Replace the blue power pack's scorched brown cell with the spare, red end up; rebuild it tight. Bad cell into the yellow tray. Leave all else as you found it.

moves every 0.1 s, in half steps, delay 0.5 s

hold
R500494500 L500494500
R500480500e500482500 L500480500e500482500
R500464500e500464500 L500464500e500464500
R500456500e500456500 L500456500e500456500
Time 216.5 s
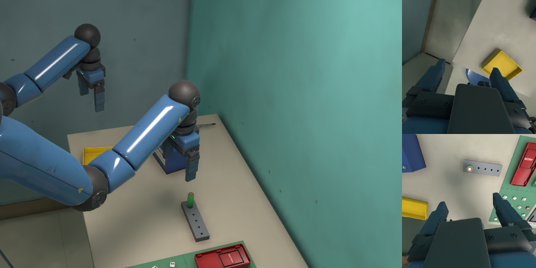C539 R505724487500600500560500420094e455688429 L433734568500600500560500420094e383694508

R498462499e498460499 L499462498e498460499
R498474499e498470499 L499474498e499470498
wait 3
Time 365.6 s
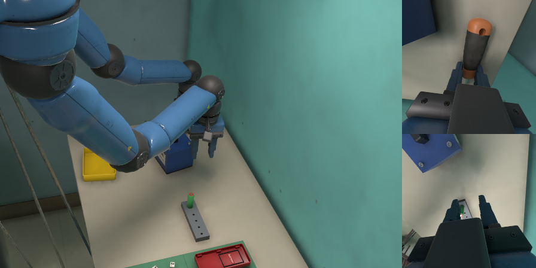C539 R522737515500600500598500520040e475679451 L510768586500600500468500595027e450678543

hold
hold
hold
R500470500 L500478500
R500446500 L500454500
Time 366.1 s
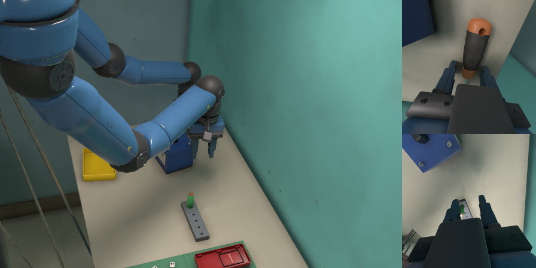C539 R522737515500600500598500520040e475679451 L510769586500600500468500595055e451678543

R500460500 L500420500
R498486499 L499400498
L499430498
L499476498
L500498500
hold
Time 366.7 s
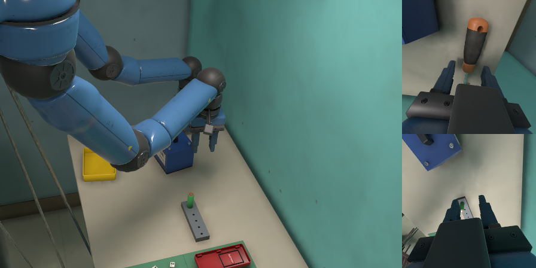C539 R522730516500600500598500520040e475679451 L510763586500600500468500595055e449680541

hold
hold
B500500504
B500500517
B500500534
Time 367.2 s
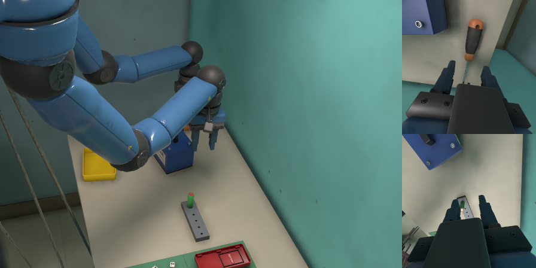C539 R522729515500600500598500520040e475679451 L510751586500600500468500595055e446682539

B500499549
B500499559
B501500564
B501500561
B501500552
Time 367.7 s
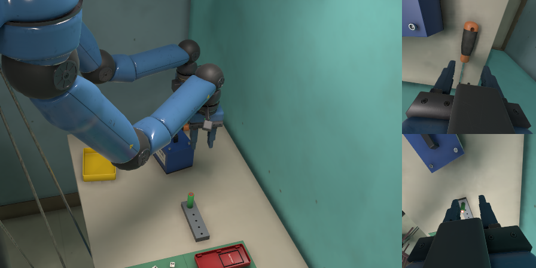C539 R520729519500600500597500523040e475679453 L506750589500600500465500594055e444682540

B500499539
B500500523
hold
hold
hold
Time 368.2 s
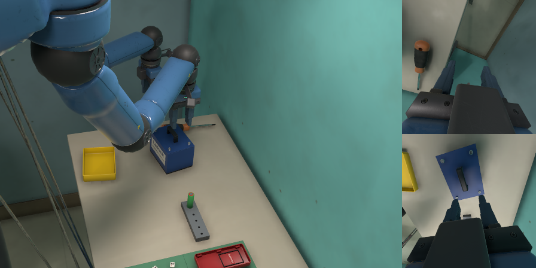C539 R503729542500600500590500544040e475679467 L474751607500600500445500583055e425682545

hold
hold
hold
R499500498500510500478 L501514498
R500504494500522500500 L502528499
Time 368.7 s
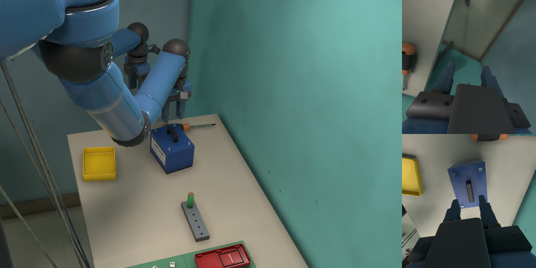C539 R498729547500600500587500549040e473679472 L465751611500600500440500580055e418682546

R501508490500538500500 L504534499
R501510488500556500500 L504530499
R502510486500566500500 L502518499500502500500
R500512484500570500500
R498512483500572500500 L500500500500500500500
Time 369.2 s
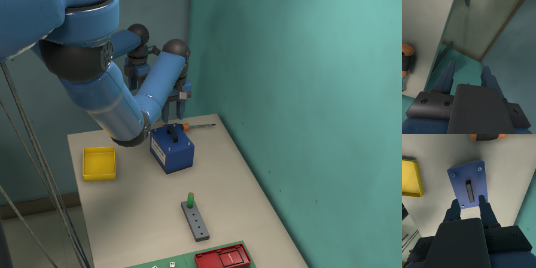C539 R498729547500600500590500545038e474679472 L466753611500600500440500580055e419682546

R500512485500572500500
R500514484500572500500
R500514484500572500500
R500512484500572500500
R500512484500572500500
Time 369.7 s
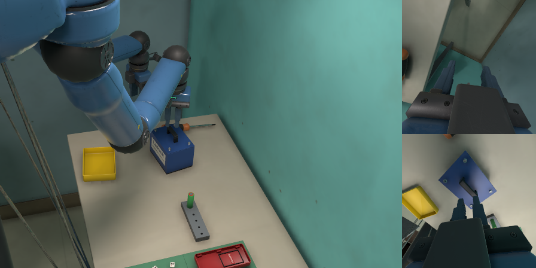C539 R498732543500600500599500489018e473681468 L466758610500600500441500581055e420681548

R500512484498572499500
R500512485500572500500
R500514485500572500500
R500514484500572500500
R500512484500572500500
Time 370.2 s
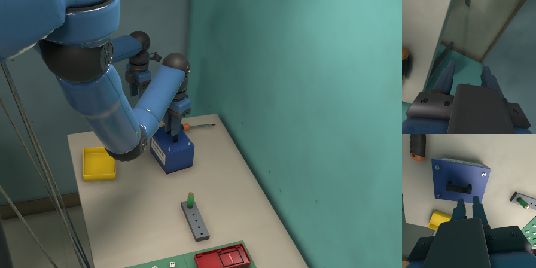C539 R498736539500600500570500429018e472683464 L466758611500600500441500580055e420681548

R500512484500572500500
R500512485500568500500
R500510485500562500500
R501506490500546500500
R500504494500530500500
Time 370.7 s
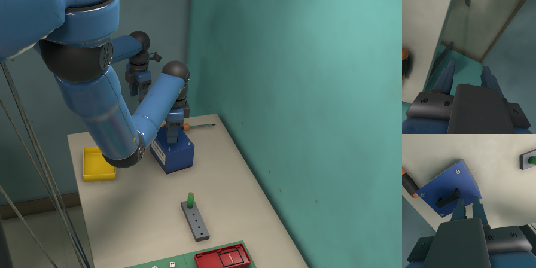C539 R499740535500600500509500400018e471685460 L466758610500600500441500580055e420681548

hold
hold
R500500500501500498500
hold
hold
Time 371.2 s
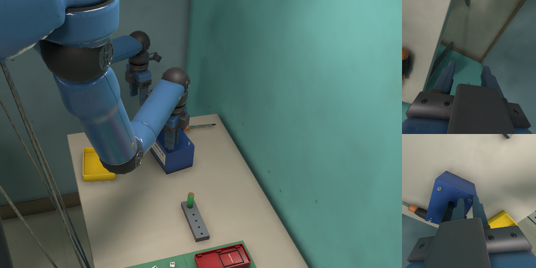C539 R499742531499600500456500410018e470687457 L466758610500600500441500580055e420681548

hold
hold
hold
L502500501
hold
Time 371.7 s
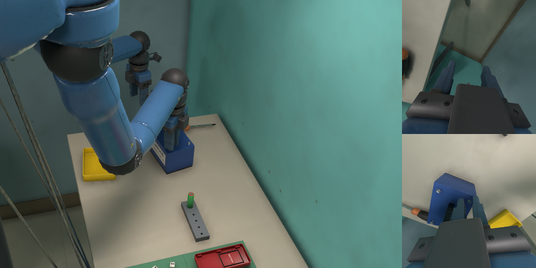C539 R499743531500600500453500412018e470687456 L466758610500600500441500580055e420681548

hold
hold
R501512498
R501522498
R501520498
R500512500
R500506500
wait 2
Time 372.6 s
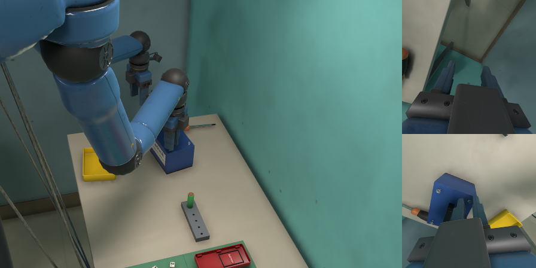C539 R499744531500600500453500412018e470687456 L467758611500600500441500580055e420680548

R500498500499500502482
hold
R500500500 L500498500
hold
hold
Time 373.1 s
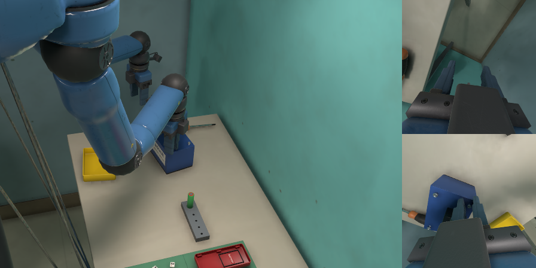C539 R499747531500600500453500412018e470687456 L467758611500600500441500580055e420681548

hold
R499496498
R499492498
R498490499
R500488500
hold
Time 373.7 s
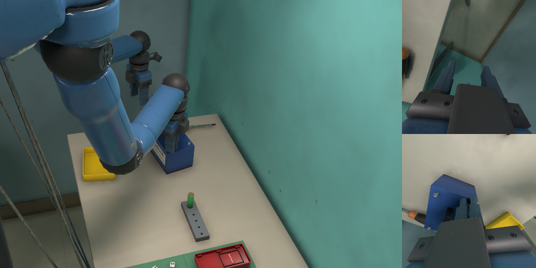C539 R499747531499600500453500412008e470687456 L467758611500600500441500580055e420681548

hold
hold
hold
hold
hold
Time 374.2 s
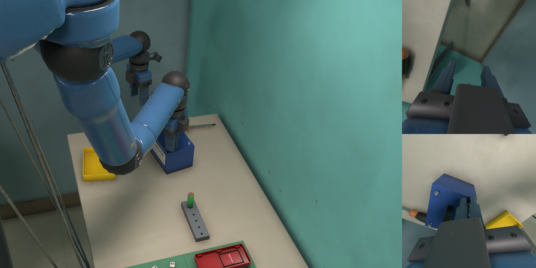C539 R499745531499600500453500412008e470687456 L467758611500600500441500580055e420681548

hold
R500478500500502500500 L502500499
R499456496500504500500 L507500498
R497440479501514498500
R494436459501526498500
R499448435502538501500
R508468417502548501500 L501498498
R519486404504552499500
R534496397505550497500
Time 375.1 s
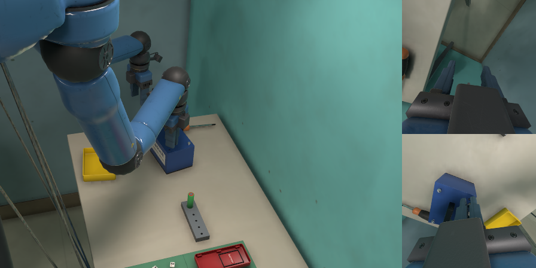C539 R499741531499600500452500412008e470687456 L467758610500600500441500580055e421680548

R548500397502544499500
R557506403500536500500
R556520415496530501500
R548538428493526502500
R538558444493518502500
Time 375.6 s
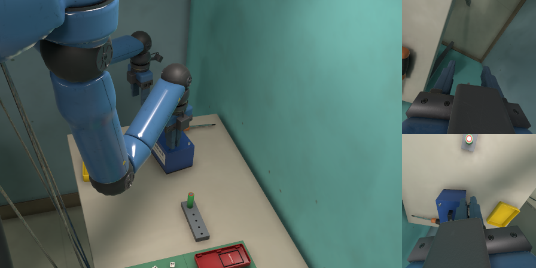C539 R501728513501600503423503436008e466691441 L468758610500600500441500580055e421680548

R525576459495512503500
R514594477498508501500
R507604489
R501590496
R498564499
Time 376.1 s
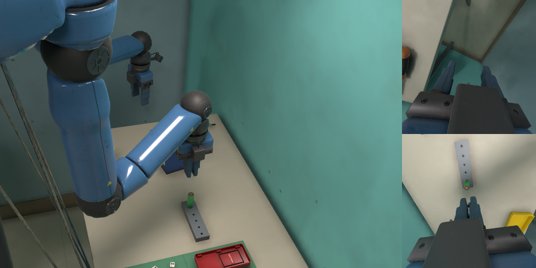C539 R515733488501600502406502465008e462693429 L468758610500600500441500580055e421680548

R500532500
R500508500
hold
hold
hold
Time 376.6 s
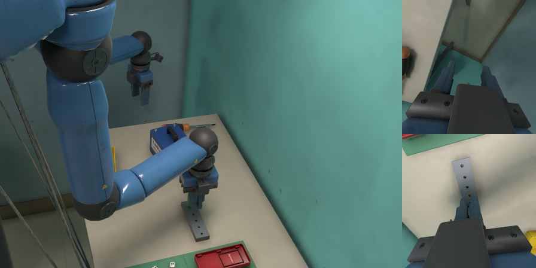C539 R519757482500600500404499471008e461693428 L468758610500600500441500580055e421680548

R500506500
R500512500
R500510500
R500508500
R500508500
R500506500
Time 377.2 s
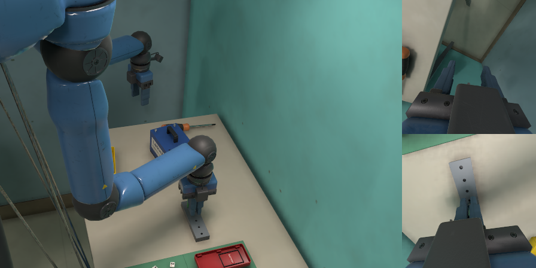C539 R518761482500600500404500471008e461693428 L468758610500600500441500580055e421680548

R500504500
hold
hold
hold
R499502498
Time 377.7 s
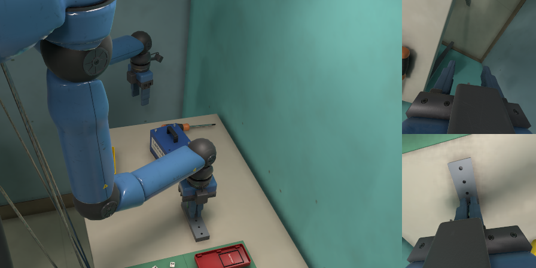C539 R519764482500600500404500471008e461693428 L468758610500600500441500580055e421680548

R499506498500500500510
hold
hold
hold
hold
hold
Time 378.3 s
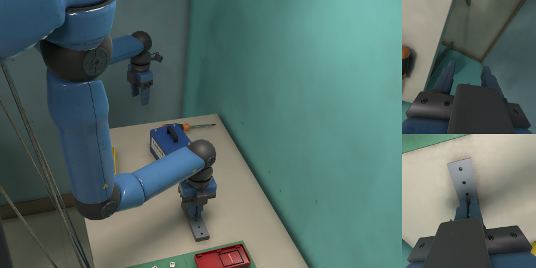C539 R518765482500600500404500471008e461693428 L468758610500600500441500580055e421680548

R500498500
R500486500
R500468500
R500438500
R499414502
R497406510500496500500
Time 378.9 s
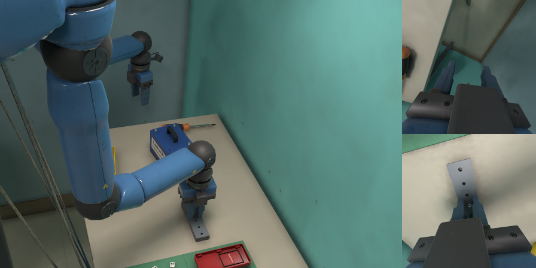C539 R518765482500600500404500471018e461693428 L468758610500600500441500580055e421680548

R497412520499492502500
R499430535498486501500
R499448551498480499500 L500500500
R496468569500474500500
R494488585499468502500
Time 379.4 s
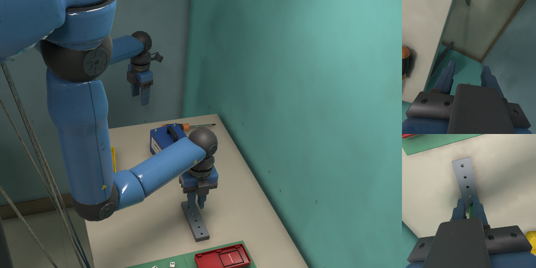C539 R519755482500600500404500471018e460693427 L468758610500600500441500580055e421680548

R492504599499460502500
R492516608502456501500
R491520611502456501500
R491522611502456501500
R493520606502458501500
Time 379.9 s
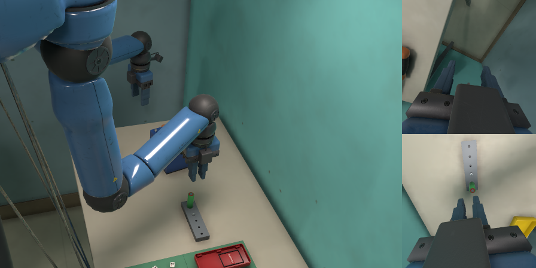C539 R518736494500600500410500456018e466692435 L468758610500600500441500580055e421680548

R493518595502462501500
R496512569502472499500
R497508543502484499500
R499504518500492500500
hold
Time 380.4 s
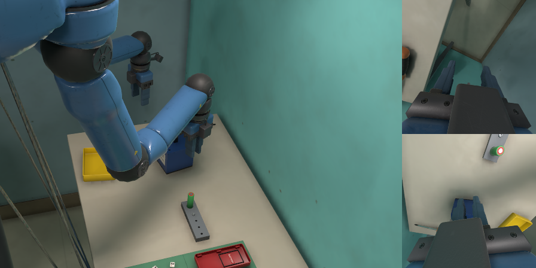C539 R515740523500600499434499424018e475687454 L468758610500600500441500580055e421680548

hold
R500500500
hold
hold
hold
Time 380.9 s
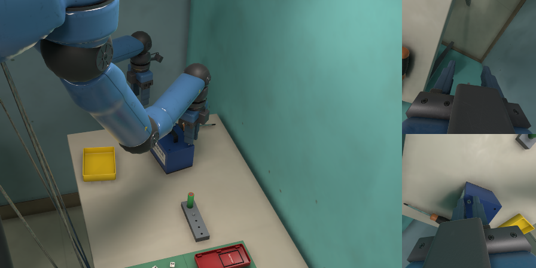C539 R514743539500600499453499412018e479680468 L468758610500600500441500580055e421680548

hold
R500512500
R502522501
R502520501
R500512500
R500504500
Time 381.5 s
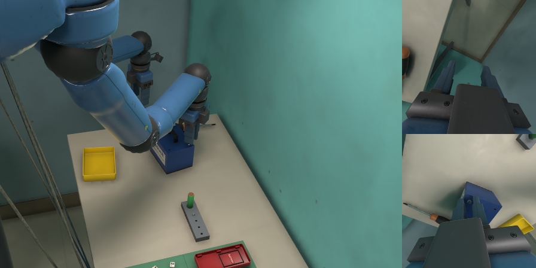C539 R514743540500600499453499412018e479680468 L468758610500600500441500580055e421680548

hold
R500498500502500501482
hold
hold
hold
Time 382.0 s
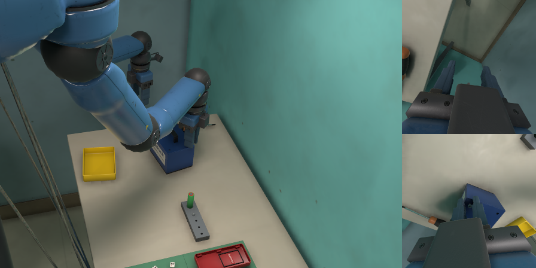C539 R514747540500600499453499412018e479679468 L468758610500600500441500580055e421680548

R500500500
hold
hold
hold
R500496500
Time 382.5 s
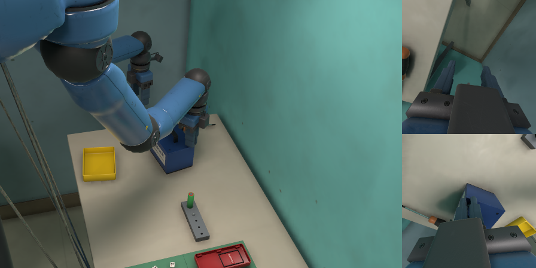C539 R514747540499600500453500412008e479680468 L468758610500600500441500580055e421680548

R500492500
R500488500
R500488500
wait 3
R499480498
R500458492500504500500
